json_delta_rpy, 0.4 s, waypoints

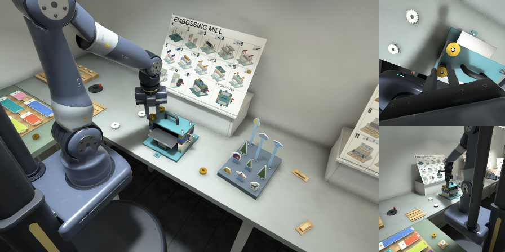R 338 -53 113, 2 1 -100, 66 -76 1, 25. Base. Camera -202 -535 702, 65 38 -66, 54 -84 5

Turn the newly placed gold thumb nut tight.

{"arm": {"position": {"x": -0.3, "y": 0.1, "z": -0.3}, "rotation": {"roll": 0.7, "pitch": 0.8, "yaw": -51.6}, "grip": 0.14}, "base": {"forward": 0.0, "left": 0.2, "turn_left": 0.0}}
